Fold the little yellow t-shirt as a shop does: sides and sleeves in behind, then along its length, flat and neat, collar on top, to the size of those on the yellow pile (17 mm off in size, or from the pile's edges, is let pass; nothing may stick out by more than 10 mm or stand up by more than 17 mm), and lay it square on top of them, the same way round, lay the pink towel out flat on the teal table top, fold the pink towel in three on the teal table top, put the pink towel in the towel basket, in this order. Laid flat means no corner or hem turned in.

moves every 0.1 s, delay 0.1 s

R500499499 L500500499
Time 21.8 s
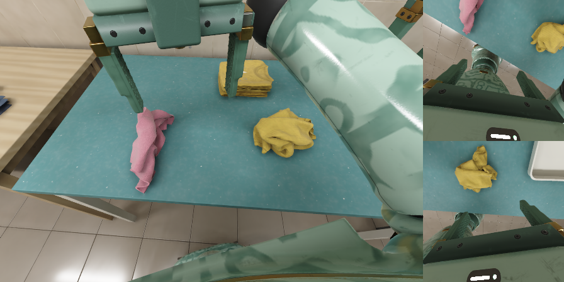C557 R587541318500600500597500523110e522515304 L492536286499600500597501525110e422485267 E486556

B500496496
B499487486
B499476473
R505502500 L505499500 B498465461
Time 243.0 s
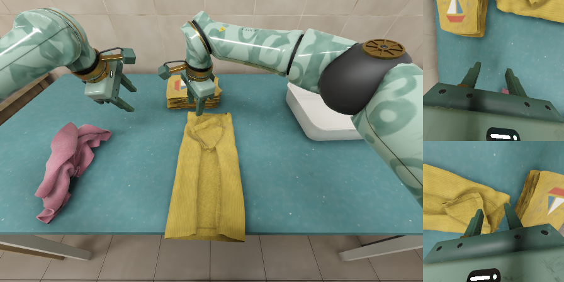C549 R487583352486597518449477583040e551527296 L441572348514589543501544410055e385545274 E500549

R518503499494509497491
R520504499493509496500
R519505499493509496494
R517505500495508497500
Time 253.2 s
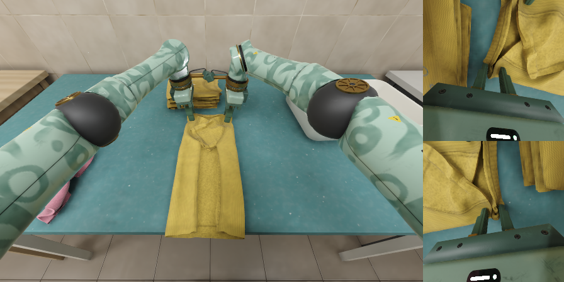C549 R514602362486599499499500600020e552540297 L482602364515599500501500400016e449545296 E500549

R500501495500500500490 L500501495500500500493
R500501495 L500501495
R500501495500500500495 L500502495500500500495
R500501495500500500495 L500502494500500500495
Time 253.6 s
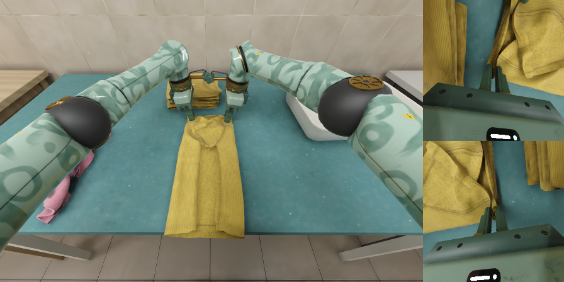C549 R514602360487599500499500600005e556539298 L482602362514599500501500400005e443547296 E500549

R501502495 L500501495
L500501496
L500502498
R500501499500500500490 L500502499499500500490
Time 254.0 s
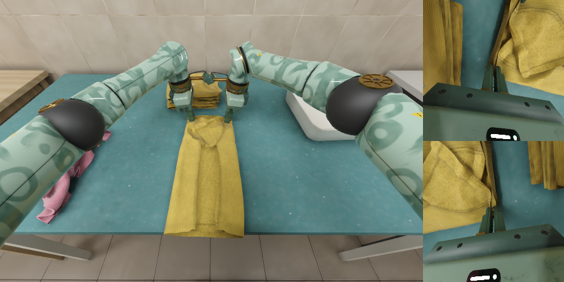C549 R514602359486599500499500600005e559538298 L482602360514599501501500400005e440548296 E500549

hold
hold
hold
R501499498 L499498498
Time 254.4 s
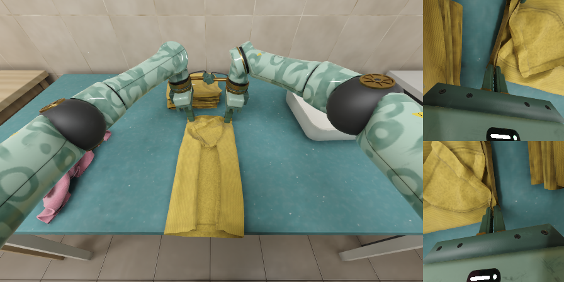C549 R514602359486599500499500600005e560538298 L482602361515599500501500400004e440548296 E500549

R501495497500500500500 L499494497501500501500
R501491495501500500500 L499490495502500501500
R500489493 L500487493502500500500
R501487492501500500500 L499486491502500500500
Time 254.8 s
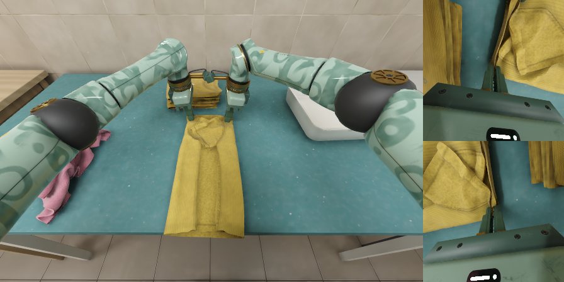C549 R514599357486599501499499600004e562537298 L482599359514599502501502400004e437548296 E500549

R500486490501500500500 L500485490
R501486487502500500500 L500485487501500500500
R501485484502500500500 L500484484502500500500
R500484482502499500500 L500485482502500500500
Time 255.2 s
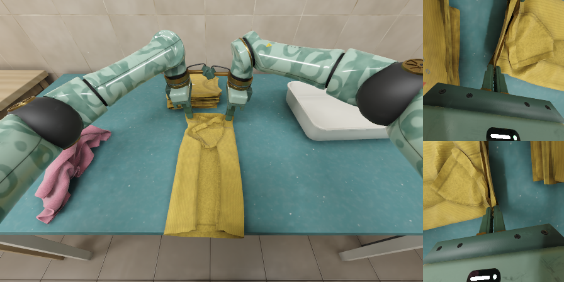C549 R515594353486599504499496600004e569533297 L482593354513599505501505400004e430547296 E500549

R500483482502499500500 L500484481502500500500
R500483481502500500500 L500484481502500500500
R500483481502500500500 L500484481502500500500
R500483481502500500500 L500483481502500500500
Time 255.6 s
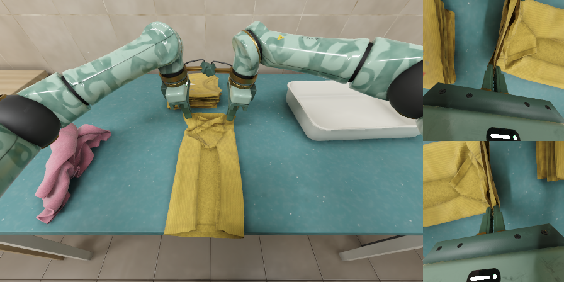C549 R515586345486599508498492600004e577528296 L482587347514599509502509400004e422545294 E500549

R500482482502500500500 L500483481
R500482482502500500500 L500482481501500500500
R500482482502500500500 L500481481502500500500
R500482481502500500500 L500482481502500500500
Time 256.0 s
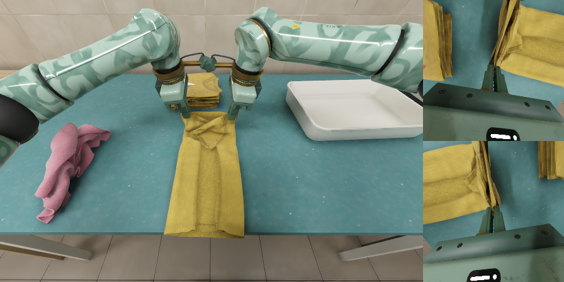C549 R515579337486598511498488599004e583524293 L482579339514598512502512401004e416541293 E500549

R500481482502500500500 L500482482502501501500
R500482483502500500500 L499482482502501501500
R500483483502500500500 L500483483502500500500
R500484483 L500484484
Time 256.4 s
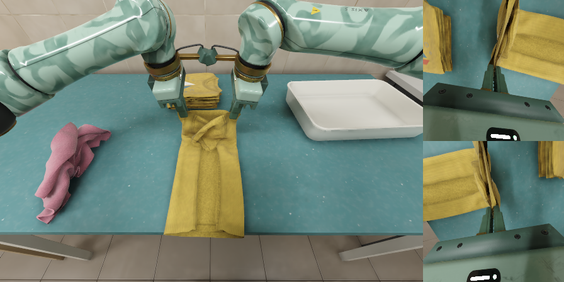C549 R515571330486598515499485599004e587519291 L482571331513598516501516401004e411536292 E500549

R500484484501500500500 L500484484501500500500
R500484484502500500500 L500483483502500500500
R500483483 L500483482502500500500
R499483483501500499500 L500484483
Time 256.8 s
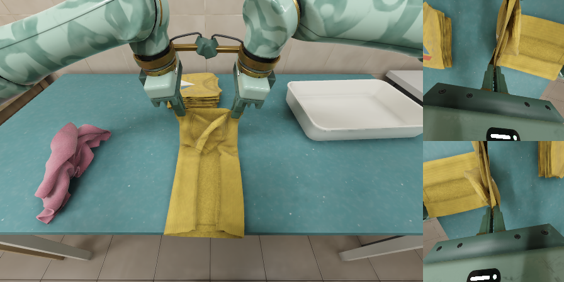C549 R515565323486597517499482598004e590515289 L482564324514597518502518402004e409530290 E500549

R499484484502500500500 L500484485501500500500
R500486486 L500486486502500500500
R501488489501500500500 L500488488
R500490491 L500491491
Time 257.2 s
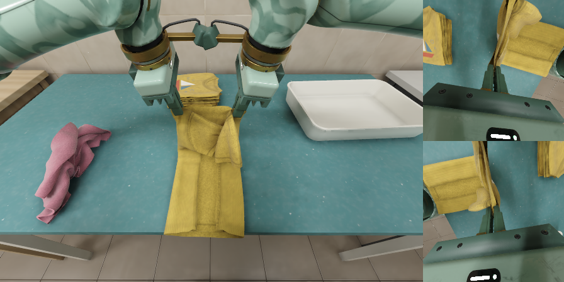C549 R515558317486597519499480598004e591511287 L482558318514597521502521402004e407524289 E500549

R499493493 L500494493
hold
L500498499
hold
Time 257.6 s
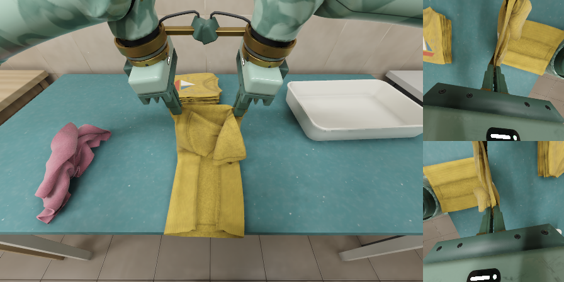C549 R514556315486597520499480598004e592509286 L482556316514597520502520402004e406522288 E500549

hold
hold
R500499500 L500500500
R500499502 L500500502 B498500500
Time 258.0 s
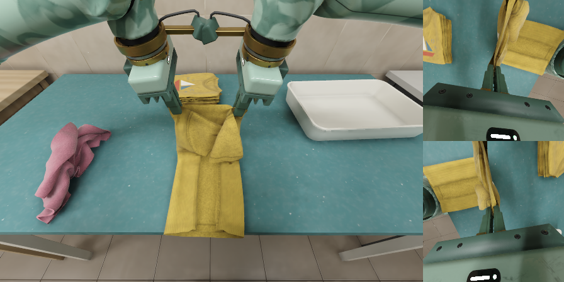C549 R514556315486597520499480598004e592509286 L482556316514597520502520402004e406522288 E500549

R500499503 L500499504 B496500500
R500499504 L500499504501500500500 B495500500
R500499506 L500499506 B493500500
R500500508 L500499508 B492500500
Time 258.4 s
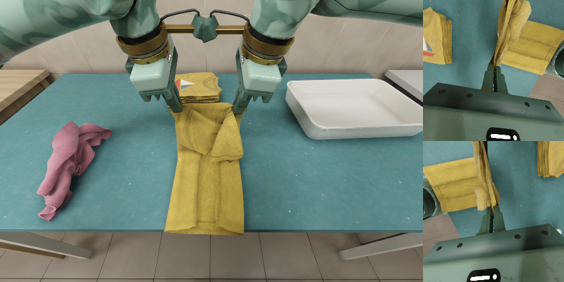C549 R514556317486597519499480598004e591509287 L482556318514597521502521402004e407522289 E500549

R501499508 L499499509 B490500500
R501499510 L499499510 B489500500
R500499511501500500500 L500499511 B488500500
R500499513 L500499512 B487500500
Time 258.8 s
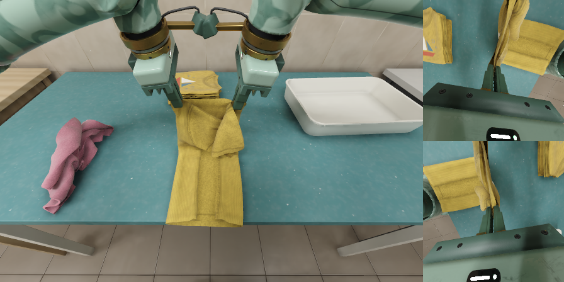C549 R514556321486597519498480598004e590510288 L481556323514597521501521402004e408523289 E500549

R500500513 L500500513 B486500500
R500499514 L500499514 B485500500
R500499515 L500499515 B484500500
R500499515 L500499515 B484500501
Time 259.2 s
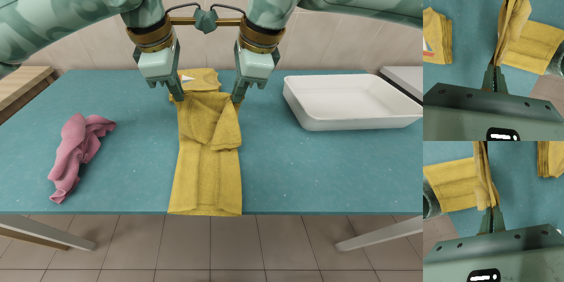C549 R514556327486597520498480598004e588510289 L481556329514597521501521402004e410524291 E500549

R500500516 L500499516 B484500501
R499499516 L500499516 B484500500
R500499516 L500499517 B483500500
R500499516 L500499516 B483500500
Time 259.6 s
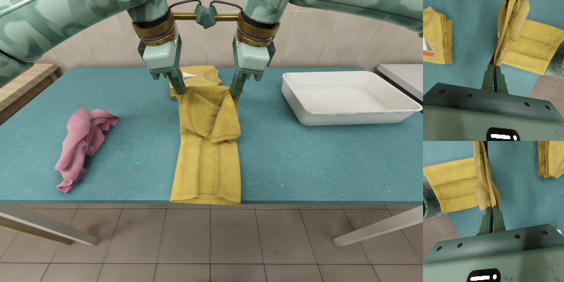C549 R514556334486597519498480598004e585510290 L482556336514597520501520402004e413525292 E500549

R500499516 L500499515 B484500500
R500499516 L500500515 B484500500
R500499515 L500499515 B484499500
R500499514 L499499514 B485499500
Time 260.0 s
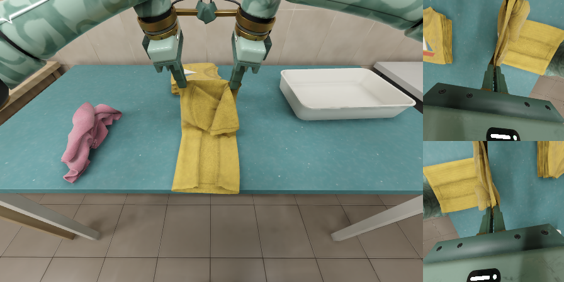C549 R514556342486597519498480598004e582511291 L481556343514597520501520402004e417526293 E500549

R500499513 L500499513 B486500500
R499500513 L500500513 B487500500
R500500511 L500499512 B488500500
R501499510 L500498511 B488500500
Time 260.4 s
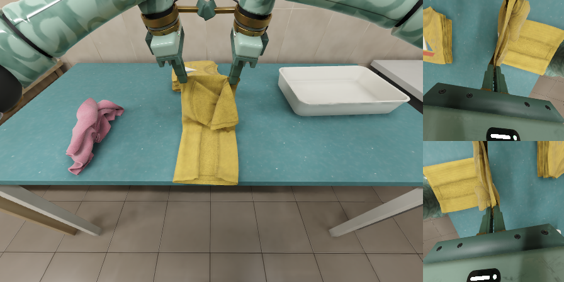C549 R514556348486597520498480598004e578511292 L481556349514597520501520402004e421526294 E500549

R500499509 L500498509 B490500500
R499499508 L500499508 B491500500
R500500507 L500500507 B493500500
R500499505 L500500505 B494500500
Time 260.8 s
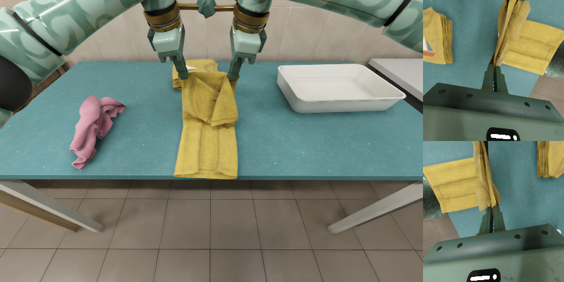C549 R514556352486597520498480598004e575512293 L481556353513597521501521402004e424526295 E500549

R500499503 L500499504 B496500500
R500499502 B497500500
hold
hold
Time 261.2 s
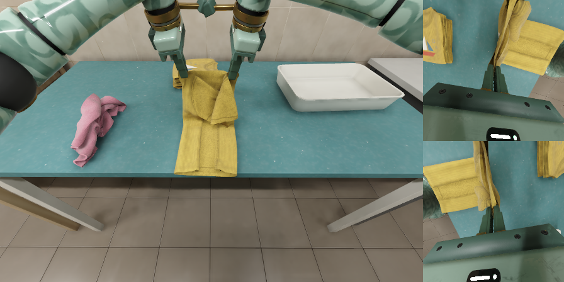C549 R514556353486597520498480598004e573512293 L481556355513597521501521402004e425526295 E500549

hold
hold
hold
hold
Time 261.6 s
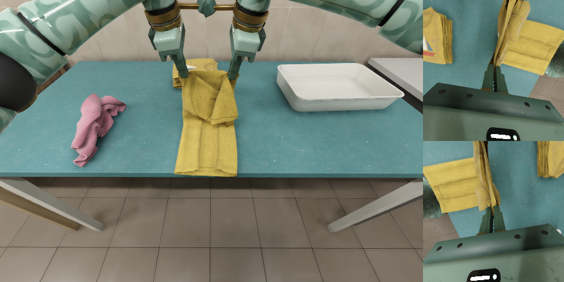C549 R514556353486597520498480598004e573512293 L481556355513597521501521402004e425526295 E500549

hold
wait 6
R498499498 L500499498
R496500497 L500499497
R494500496 L500500496
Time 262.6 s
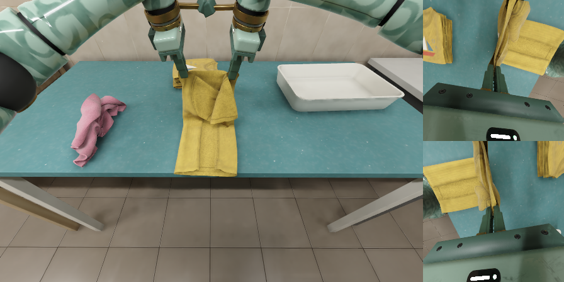C549 R514556353486597520498480598004e573512293 L481556354513597521501521402004e425526295 E500549

R494500494501500500500 L500500495
R493500493 L500500494501500500500
R494499493 L500500493
R494500493501500500500 L499501493
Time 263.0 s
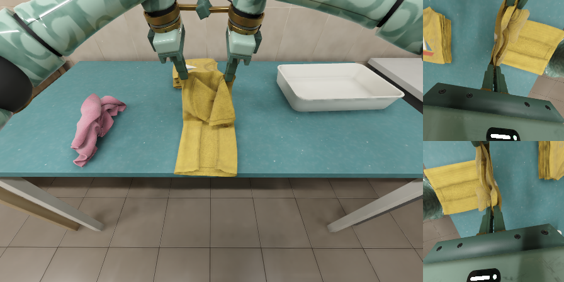C549 R511556351486597521499479598004e573512293 L481556353513597522502522402004e423527295 E500549

R496500492 L499501493501500500500
R497502491502500501500 L500501492
R499502491 L500502490501501500500
R499504490501500500500 L500504489501501500500
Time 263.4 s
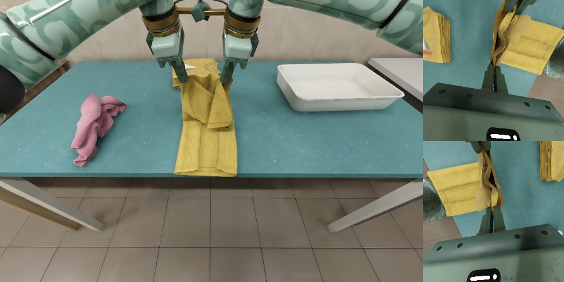C549 R509557348486596523499477597004e574512293 L481557350513596523502523403004e420527294 E500549

R499505488501500500500 L500506489502500500500
R500506488502500500500 L500506488
R500507488502500500500 L500506488502500500500
R500508488 L500507488
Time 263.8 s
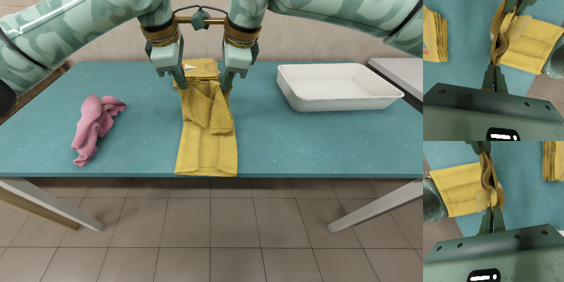C549 R509559344485596525499475597004e578513292 L481560345513596525501525403004e416529293 E500549

R500509487501501500500 L500509487501500500500
R501510486502500500500 L500511486501500500500
R501511486502500500500 L500512486501500500500
R501511487 L500511487501500500500
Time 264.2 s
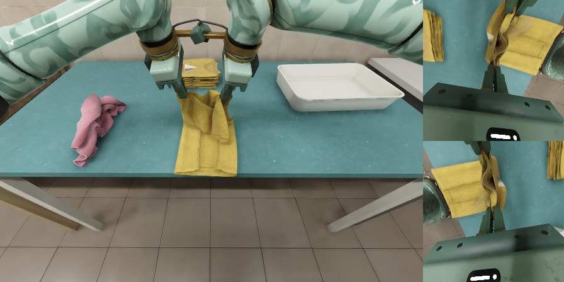C549 R509563338485595527499473596004e582515292 L481564340514595527501527404004e412531292 E500549

R500511488501500500500 L499511488501500500500
R500509490 L500509490501500500500
R501506493 L500505493
R501503496 L500502496
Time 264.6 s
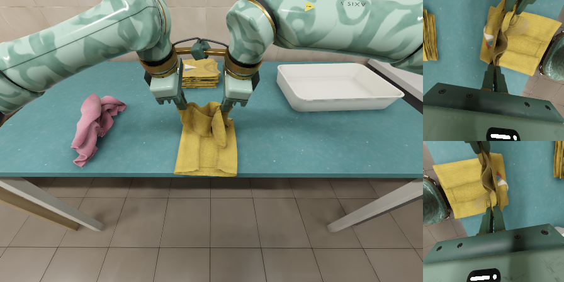C549 R509568333485595529499471596004e585517292 L481568335514595529501529404004e409534291 E500549

L500501498
hold
hold
hold
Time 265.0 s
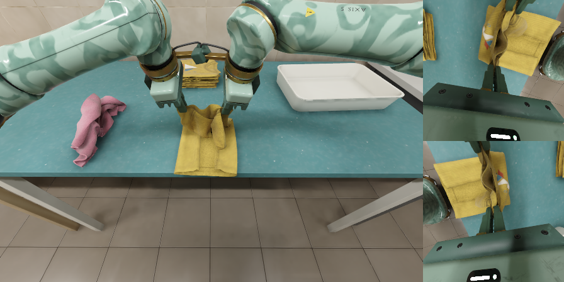C549 R509569332485595528499471596004e585518292 L481569334514595529501529404004e409534290 E500549

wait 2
R498498501500500499500 L499498501500500499500
R497496503500500498500 L497496503
R496494505500500497500 L495495505500500498500
R495494506500500497500 L494495507500500497500
R494494507499500497500 L494496507499500496500
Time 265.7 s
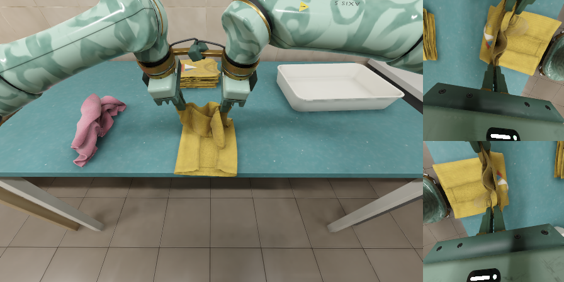C549 R508568334488595528498472596004e582516292 L480568336515595529502529404004e408535290 E500549

R494493508499500496500 L493496507499500496500
R494494508499501496500 L493496508499500497500
R493495507499501497500 L494497507499500497500
R493496506499500497500 L494499506499500496500
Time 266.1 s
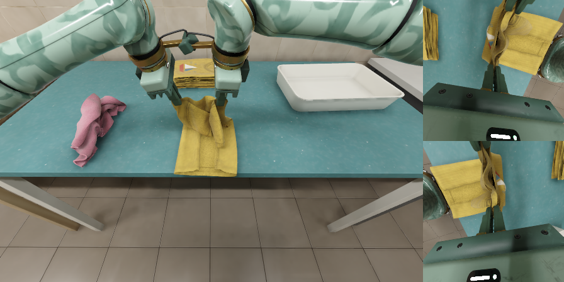C549 R506566338493596526497474596004e575513293 L477567339520594527503527404004e406536289 E500549

R493497506500500496500 L494501506499500496500
R492498506499500496500 L493503506499501496500
R492498507499500496500 L493504507499501496500
R492498507499500496500 L493505506499500496500
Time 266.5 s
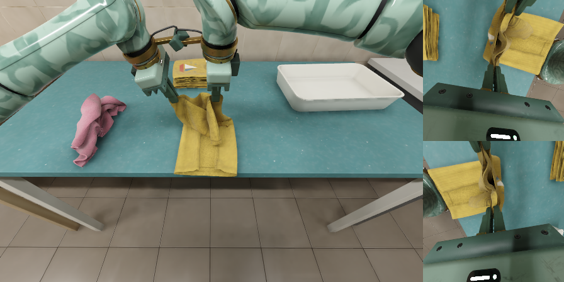C549 R503565341498597524496476597004e567512294 L474567342526593525504524403004e404538288 E500549

R492498506499500496500 L494505506499500496500
R492498504499500496500 L494505505499500496500
R493499503499501497500 L495505504499500497500
R495499503500501498500 L496503503499500498500
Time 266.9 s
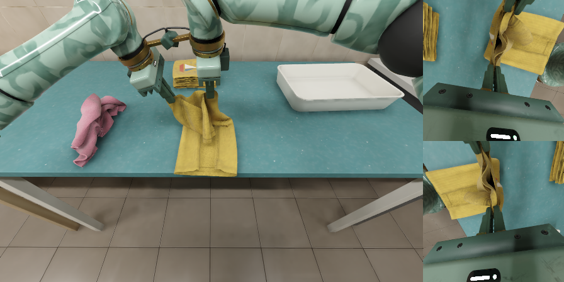C549 R499564343505597522495478597004e558511293 L472570345532592522505522403004e402542287 E500549

R498499502500500499500 L498502501
hold
hold
hold
